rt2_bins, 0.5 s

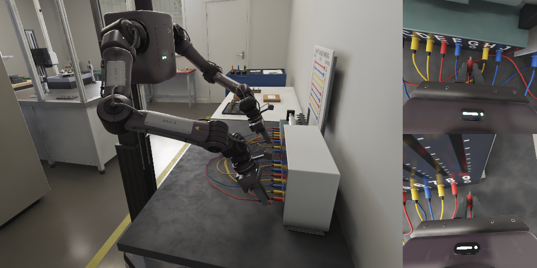R 577 -336 60, 50 -3 -87, -6 -100 0, 12. L 575 126 60, 50 3 -87, 6 -100 0, 12. Base. Camera 574 -964 551, -28 88 -39, 96 28 -5

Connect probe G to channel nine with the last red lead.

0 135 128 120 128 129 138 254 136 129 120 129 128 119 255 128 128 128
